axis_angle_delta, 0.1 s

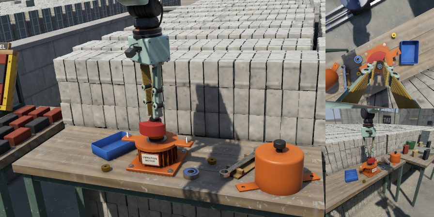R 1015 -61 995, 0 0 -100, 57 82 0, 26. Camera -12 -505 1402, 87 35 -34, 35 -93 -7

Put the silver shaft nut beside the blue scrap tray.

position: 0.0 0.1 0.1; rotation: 0.37 0.92 0.14 0.2; gripper: 0.0
